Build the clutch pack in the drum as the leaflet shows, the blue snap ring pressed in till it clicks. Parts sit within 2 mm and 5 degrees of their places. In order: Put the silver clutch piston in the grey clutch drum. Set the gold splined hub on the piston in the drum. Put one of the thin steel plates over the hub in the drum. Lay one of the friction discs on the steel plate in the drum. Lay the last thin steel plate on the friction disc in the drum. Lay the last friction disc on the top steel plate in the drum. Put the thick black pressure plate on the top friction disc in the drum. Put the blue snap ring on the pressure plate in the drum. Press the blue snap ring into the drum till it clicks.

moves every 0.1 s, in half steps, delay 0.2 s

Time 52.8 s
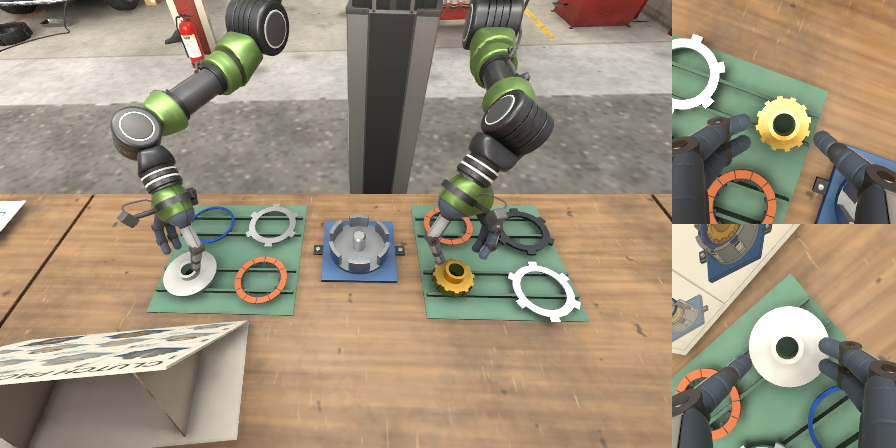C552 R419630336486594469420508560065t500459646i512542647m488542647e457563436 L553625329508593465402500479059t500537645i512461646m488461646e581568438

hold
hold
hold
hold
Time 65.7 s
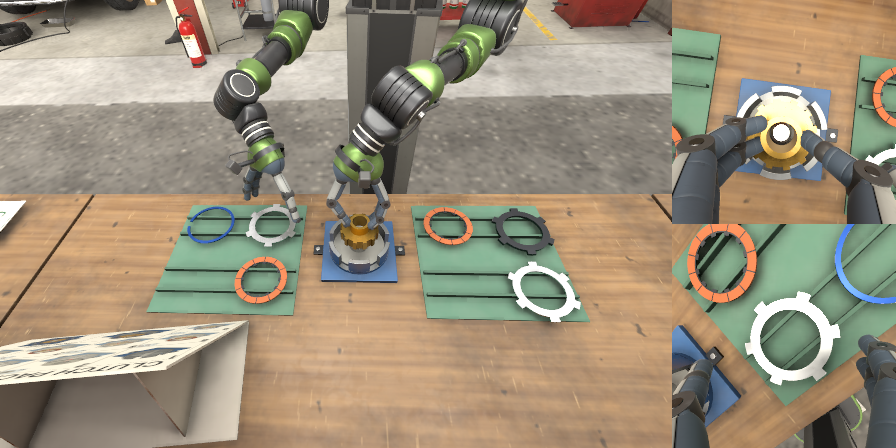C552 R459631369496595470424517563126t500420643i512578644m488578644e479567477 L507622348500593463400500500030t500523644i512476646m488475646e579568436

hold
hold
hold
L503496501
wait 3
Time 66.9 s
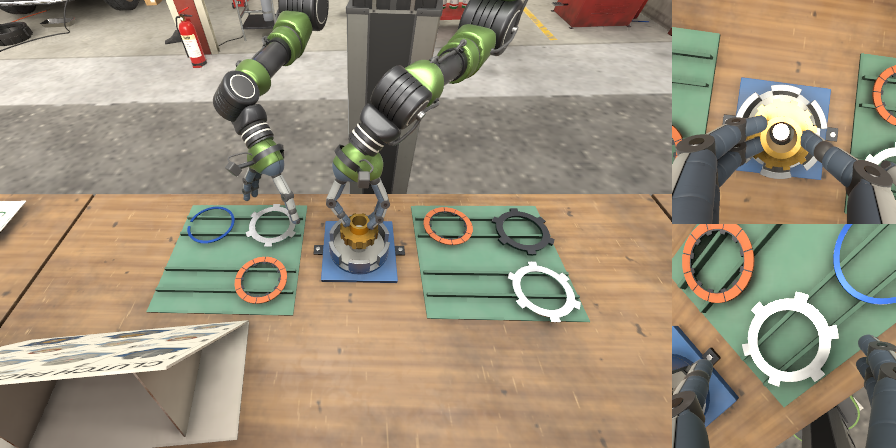C552 R458632369495596472424515563126t500420643i512578644m488578644e478567475 L507622348500593463400501501030t500523644i512476646m488475646e579568435

R499526489538500495500 L501526502
R501528493528500496500 L502526503
R500530496517500497500 L502526503
R502534499 L502524503
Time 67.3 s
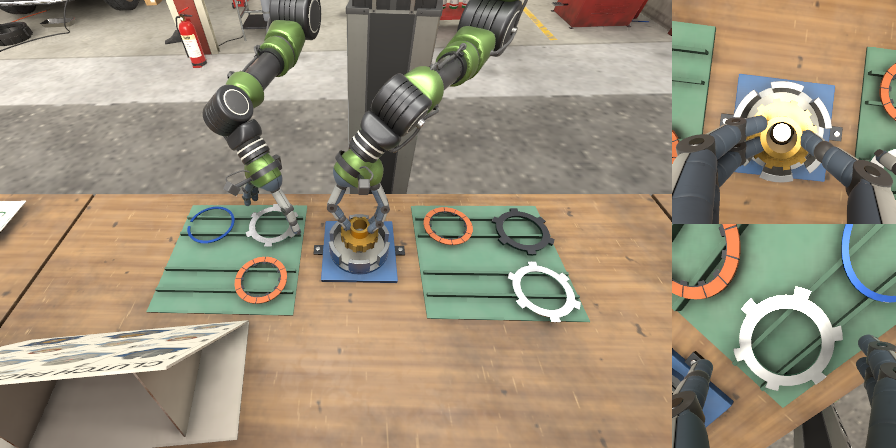C552 R458637367498600492424504565126t500420643i512578644m488578644e474568464 L507625348500594466400501501030t500523644i512476646m488475646e578568435

R501532502 L502522503
R501524502 L501514502
hold
hold
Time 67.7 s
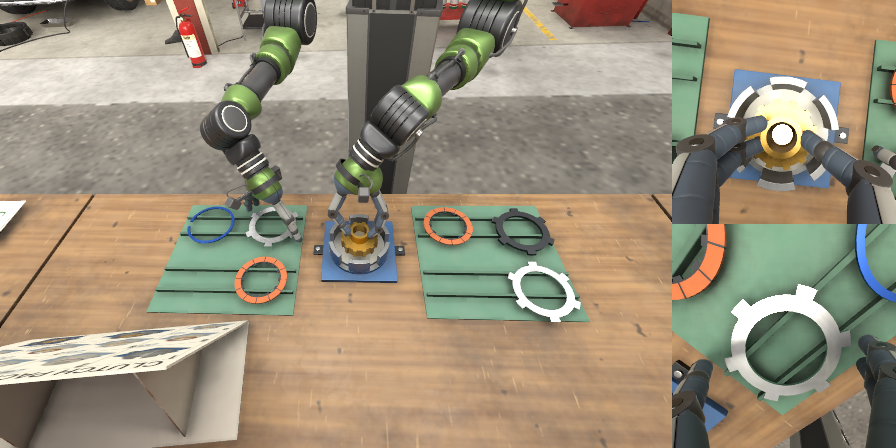C552 R458642367500600500424500565126t500420643i512578644m488578644e472568459 L507630349500594466400501501030t500523644i512476646m488475646e578568435

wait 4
R503498501
hold
hold
hold
Rt500506502i500495502m500497502 L501498502t500487496i500512497m500512497
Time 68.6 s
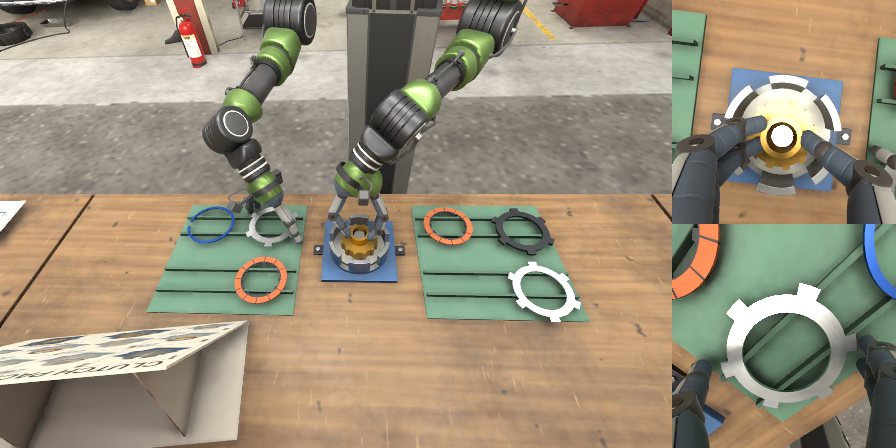C552 R458644366500600500424500565126t500420643i512578644m488578644e472568458 L507631348500594466400501501030t500523644i512476646m488475646e578568434

Rt500513502i500487502m500489502 Lt500495499i500504499m500504499
Rt500512502m500489502 Lt500501500i500499500m500499500
Rt500506501i500499501 Lt500502500i500498500m500498500
Rt500501501i500499501 Lt500503500i500497500m500497500
Rt500509503i500489503m500495502 Lt500504500i500496500m500496500
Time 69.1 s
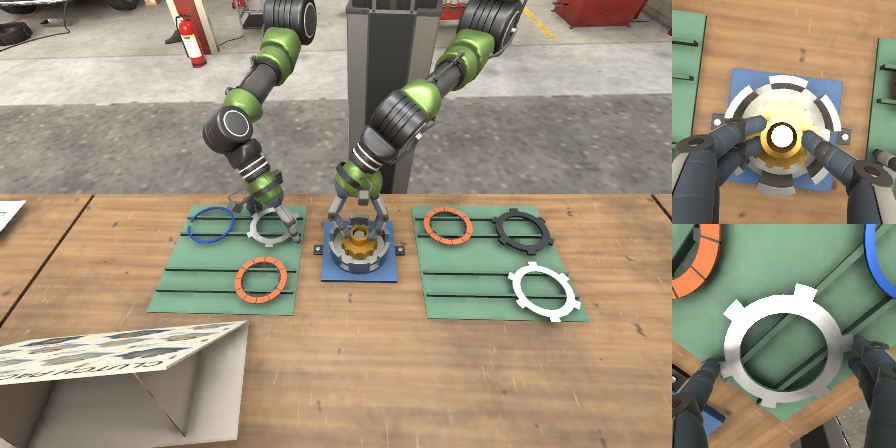C552 R458644367500600500424500565124t500429645i512571646m488569646e472568458 L507631348500594465400501501033t500524644i512475646m488474646e578568434

Rt500517504i500481504m500488503 Lt500507500i500494500m500494500
Rt500524504i500477505m500484504 Lt500507500
Ri500477504 Lt500505500
Ri500476504 Lt500503501
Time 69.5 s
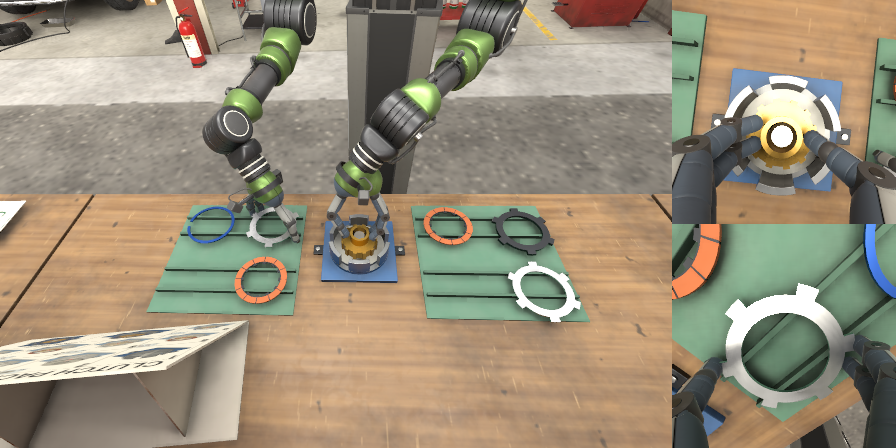C552 R458644366500600500424500565119t500431646i512571646m488563648e472568458 L507631348500594465400501501042t500529645i512470646m488470646e578568434

Ri500475504
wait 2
Rt500519503i500475505m500503500
Rm500512497
Rm500514496
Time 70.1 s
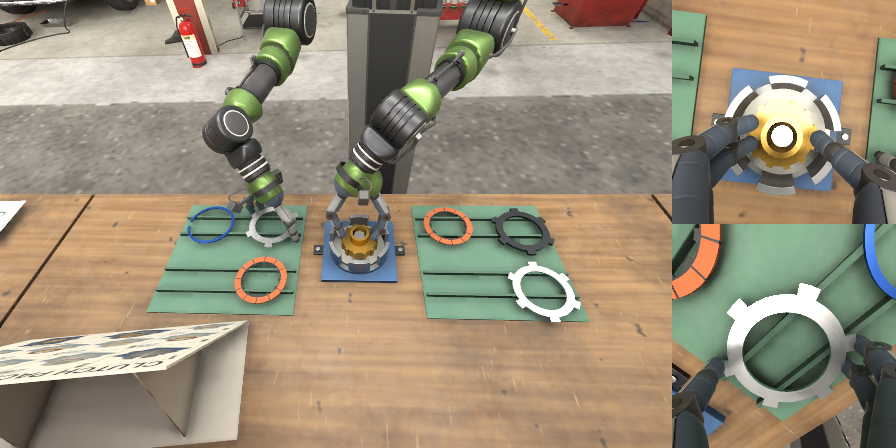C552 R458644366500600500424500565116t500433646i512572645m488561649e472568458 L507631348500594465400501501050t500535645i512467646m488467646e578568434

Ri500473505m500514495
Rm500514494
Rm500514493
hold
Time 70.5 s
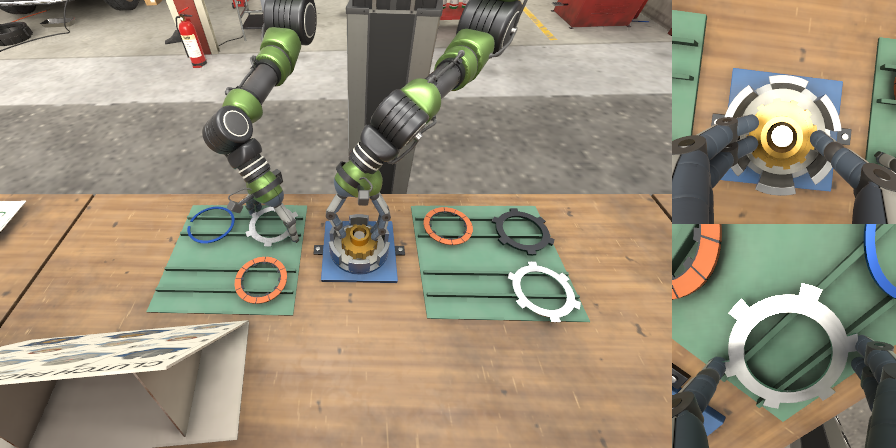C552 R458644366500600500424500565123t500434646i512573645m488576645e472568458 L507631348500594465400501501050t500535646i512467646m488467646e578568434

Rm500507496 L501500502
Rm500505498
hold
hold
hold
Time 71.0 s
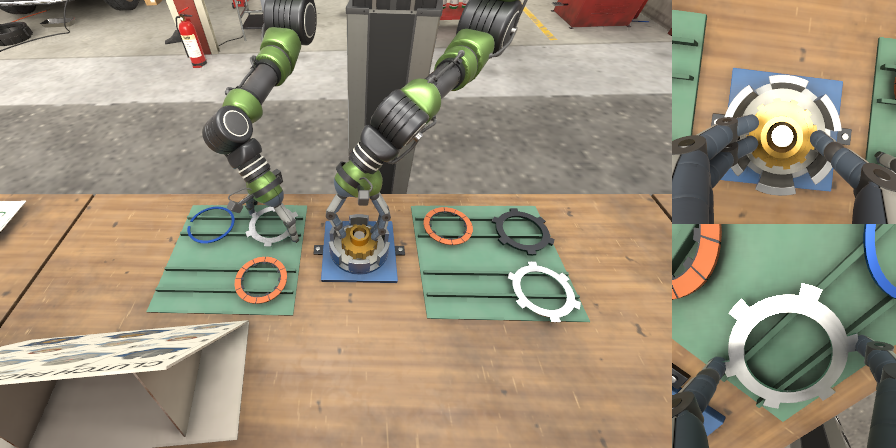C552 R458644366500600500424500565126t500434646i512573645m488591638e472568458 L507631349500594465400501501050t500535646i512467646m488467646e578568434

hold
L507476505t500508500i500491501m500491501
L516454507500498500500t500517500i500482501m500483501
L531450510500486504500t500524500i500475500m500476500
R503494501 L544462514503474510500t500527500i500473500m500473500
R505478502501498502500 L558482518504462516500i500480499m500480499
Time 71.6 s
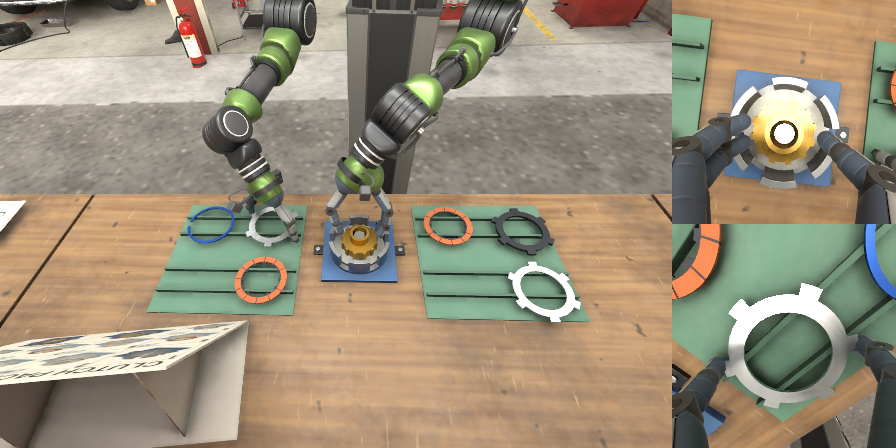C552 R458644366500600500424500565126t500434646i512573645m488591638e472568458 L508627349500594465400501501073t500546646i512456647m488456647e579568435

R512456498501494502500 L569496521504456519500
R527428492500484500500 L574504523504454519500
R550410486500476500500 L579508523504454519500
R579416477500468500500 L580510524504454519500
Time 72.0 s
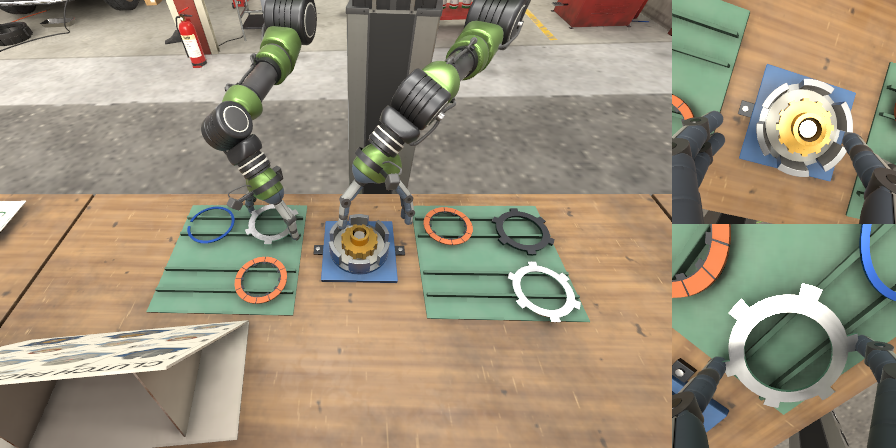C552 R459640366499600500423500564126t500434646i512573645m488591638e472568458 L517624351499595467402493481118t500568646i512433647m488433647e584568442

R605436467500464500500 L580510524504454519500
R625462461501462497500 L580510524504456519500
R633480456501462497500 L579510523504456519500
R638492455501464497500 L579510523504454519500
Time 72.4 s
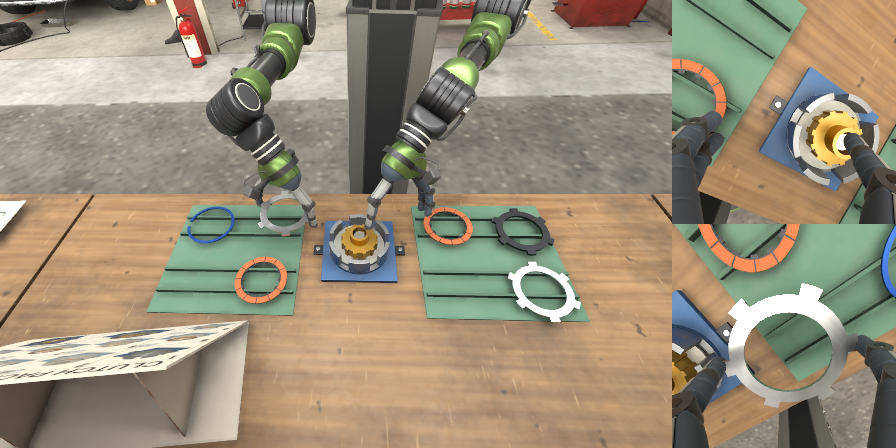C552 R471628362499600500414499550126t500434646i512573645m488591638e472568457 L529626355497595469411484457119t500569646i512432647m488432646e590567452

R638498455499464498500 L580510524504454519500
R632502458499464498500 L580508524503454517500
R621508462499466498500 L581510526504454516500
R594518471499474498500 L578508525504456516500
